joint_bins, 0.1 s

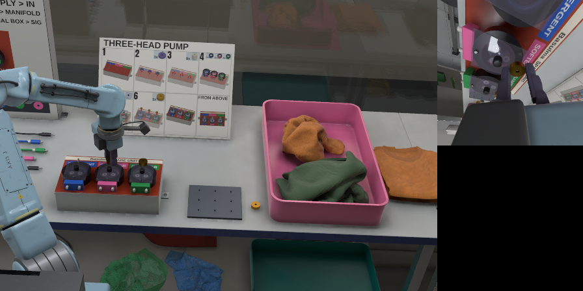R joints -43 44 -80 116 28 76 153, 476 -80 119, 0 0 -100, 81 59 0, 23. Torso joints 471. Camera -809 -322 1177, 79 -3 -61, 1 -100 5

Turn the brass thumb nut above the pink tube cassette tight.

128 128 128 128 128 128 128 138 128
